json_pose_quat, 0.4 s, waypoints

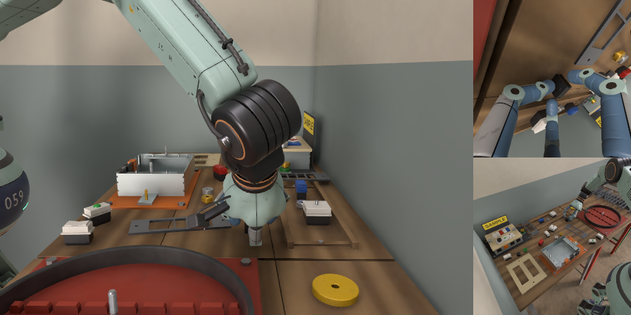R 536 -180 19, 8 62 -78, 1 78 63, 29, tips 0 -4 144, 28 15 147, -27 16 147. Base. Camera 464 -718 271, 8 97 -24, 100 -8 0
{"arm": {"position": [0.536, -0.180, 0.019], "rotation": [0.034, 0.020, 0.943, 0.331], "gripper": 0.029, "thumb": [0.000, -0.004, 0.144], "index": [0.028, 0.015, 0.147], "middle": [-0.027, 0.016, 0.147]}, "base": [0.000, 0.000, 0.000]}

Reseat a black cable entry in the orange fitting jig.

{"arm": {"position": [0.535, -0.180, 0.047], "rotation": [0.012, 0.042, 0.990, 0.133], "gripper": 0.030, "thumb": [0.000, -0.004, 0.145], "index": [0.028, 0.016, 0.146], "middle": [-0.028, 0.016, 0.147]}}
